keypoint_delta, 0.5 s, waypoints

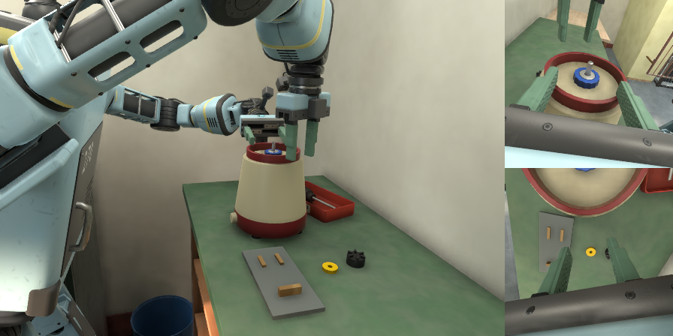R 106 188 715, 0 100 0, 76 0 65, 46. L 47 194 851, 18 15 -97, -98 0 -18, 75. Base. Camera 399, 1 30 95, 100 -3 0

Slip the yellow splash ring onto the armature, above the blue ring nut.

R550550413515500486485501511 L500507499496505501505504502 B500500500
